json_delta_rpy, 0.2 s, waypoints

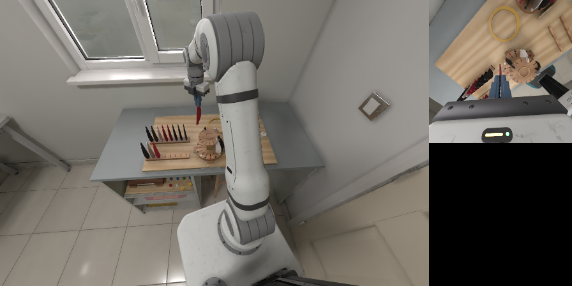R 611 -18 283, 1 1 -100, -79 -61 -1, 2. Base. Head -20 52. Camera -6 124 760, 58 -22 -78, -35 -94 0

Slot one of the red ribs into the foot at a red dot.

{"arm": {"position": {"x": 7.5, "y": -34.6, "z": -4.3}, "rotation": {"roll": -0.7, "pitch": -0.1, "yaw": 23.5}, "grip": 0.00}}
